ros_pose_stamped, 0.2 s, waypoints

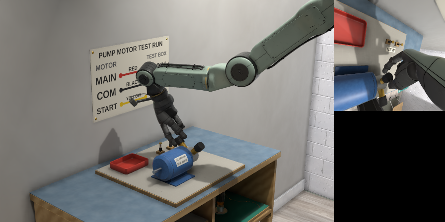R 618 -10 121, -68 18 -71, 36 -76 -54, 3, tips 0 40 148, 39 72 150, 8 53 91, -13 48 82. Base. Camera -63 1484 751, 42 -86 -30, -90 -44 0
pose: {position: {x: 0.6176, y: -0.0102, z: 0.1207}, orientation: {x: -0.881, y: -0.277, z: 0.323, w: 0.206}}
gripper: {position: 0.0031}
thumb: {thumb_x: 0.0002, thumb_y: 0.0402, thumb_z: 0.1484}
index: {index_x: 0.0390, index_y: 0.0716, index_z: 0.1498}
middle: {middle_x: 0.0080, middle_y: 0.0531, middle_z: 0.0913}
ring: {ring_x: -0.0134, ring_y: 0.0480, ring_z: 0.0816}
base: {forward: 0.0000, left: 0.0000, turn_left: 0.000}

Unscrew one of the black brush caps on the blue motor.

pose: {position: {x: 0.6176, y: -0.0102, z: 0.1208}, orientation: {x: -0.881, y: -0.277, z: 0.323, w: 0.207}}
gripper: {position: 0.0150}
thumb: {thumb_x: 0.0121, thumb_y: 0.0315, thumb_z: 0.1484}
index: {index_x: 0.0277, index_y: 0.0803, index_z: 0.1498}
middle: {middle_x: 0.0077, middle_y: 0.0531, middle_z: 0.0907}
ring: {ring_x: -0.0134, ring_y: 0.0480, ring_z: 0.0808}
base: {forward: 0.0004, left: 0.0000, turn_left: 0.000}
